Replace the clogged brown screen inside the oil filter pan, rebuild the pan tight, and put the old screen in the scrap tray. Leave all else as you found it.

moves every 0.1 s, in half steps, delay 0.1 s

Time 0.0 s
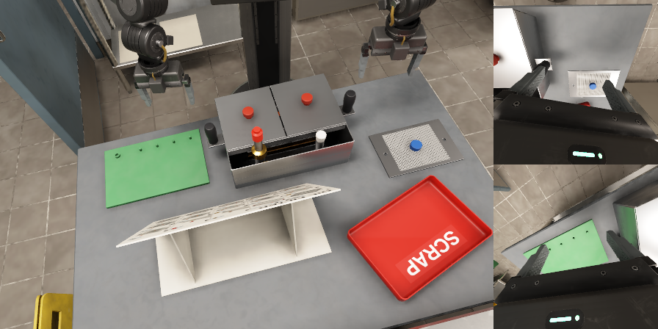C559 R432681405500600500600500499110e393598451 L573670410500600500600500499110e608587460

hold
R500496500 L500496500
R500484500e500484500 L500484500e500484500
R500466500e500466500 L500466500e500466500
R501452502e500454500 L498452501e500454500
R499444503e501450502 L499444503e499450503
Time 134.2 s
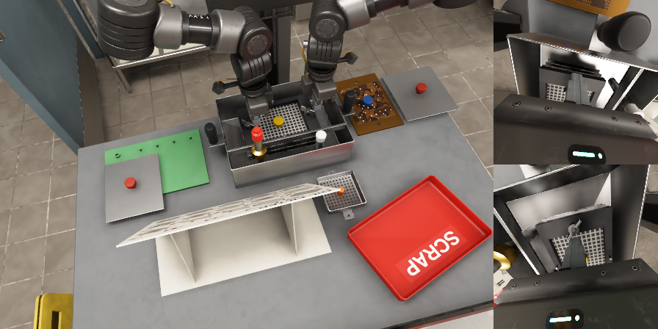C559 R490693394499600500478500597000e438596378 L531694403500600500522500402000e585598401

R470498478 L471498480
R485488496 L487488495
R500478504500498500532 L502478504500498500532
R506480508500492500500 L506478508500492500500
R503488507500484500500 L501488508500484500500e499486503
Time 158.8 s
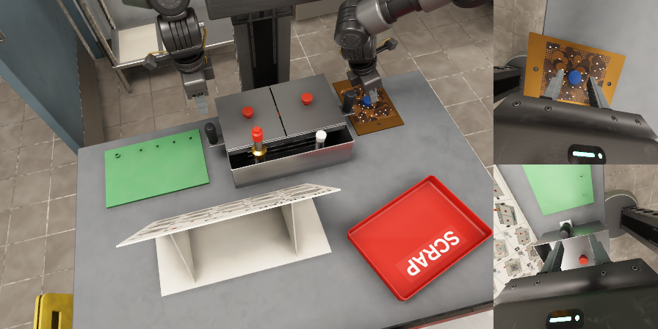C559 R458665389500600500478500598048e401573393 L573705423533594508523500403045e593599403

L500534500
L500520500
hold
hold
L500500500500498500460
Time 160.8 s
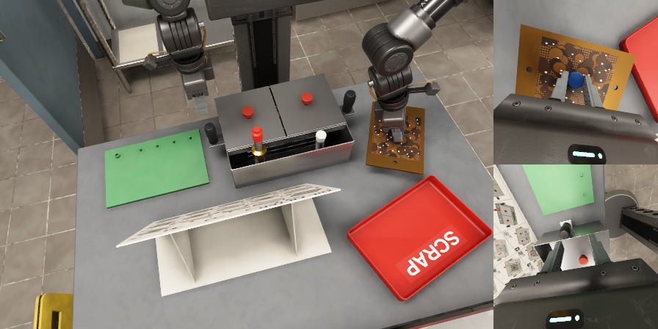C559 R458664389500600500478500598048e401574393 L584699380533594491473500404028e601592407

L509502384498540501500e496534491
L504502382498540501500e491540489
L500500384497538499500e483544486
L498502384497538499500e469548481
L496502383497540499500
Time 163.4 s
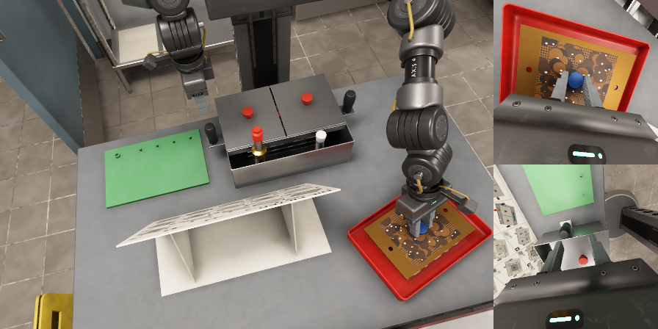C559 R458664389500600500478500598048e401573393 L584703318518594471416500446028e575619398

L498530501
L498518501
L501506502
hold
hold
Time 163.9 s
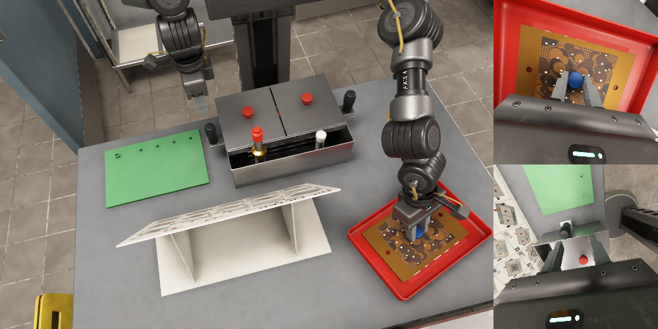C559 R458664389500600500478500598048e401573393 L584710319519594471416500446028e572625398

hold
L500500500500500500518
hold
hold
hold
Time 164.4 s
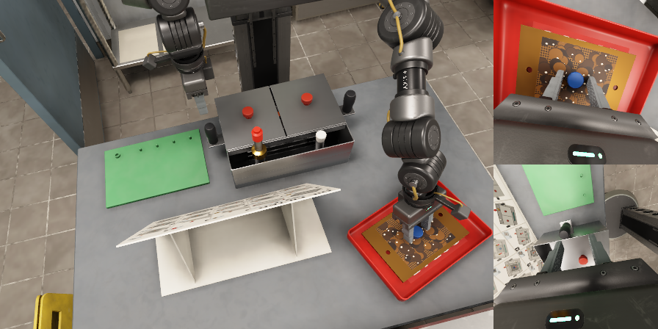C559 R458664389500600500478500598048e401573393 L584710319519594471416500446046e572626398

L500492500
L500474500
L500452509
L495434524
L489432544
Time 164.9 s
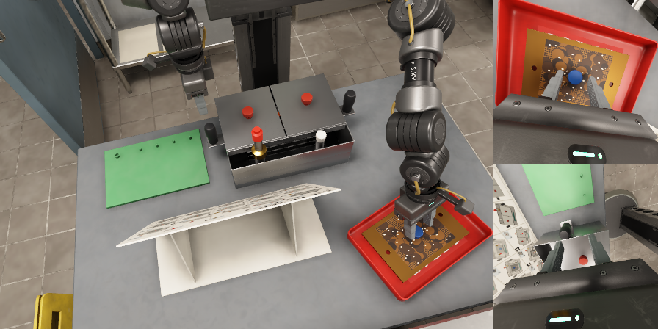C559 R458665389500600500478500598048e401573393 L584703320519594471416500446046e576620398

L485444568
L481458583
L480468588
L483476578
L487484559
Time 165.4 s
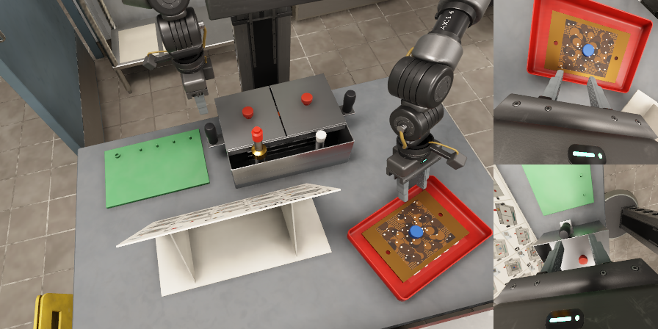C559 R458664389500600500478500598048e401573393 L580691339519594471416500446046e597601404

L492492536
L497500517
hold
hold
hold
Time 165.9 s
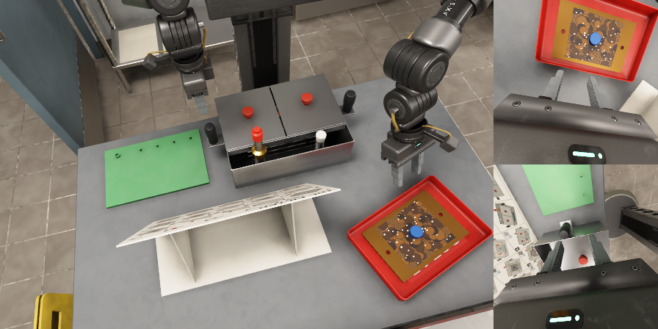C559 R458664389500600500478500598048e401573393 L578689345519594471416500446046e602598406

hold
hold
L501500502
hold
hold
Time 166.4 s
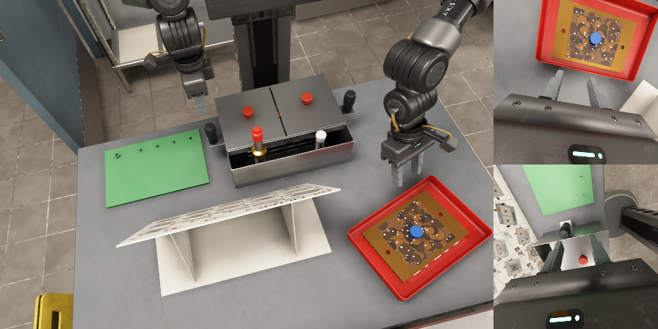C559 R458664389500600500478500598048e401573393 L578689346519594472416500446046e602598406

hold
hold
hold
hold
hold
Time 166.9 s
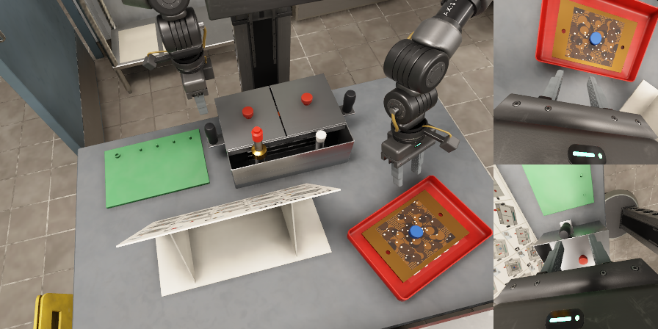C559 R458664389500600500478500598048e401573393 L578689346519594472416500446046e602598406

done
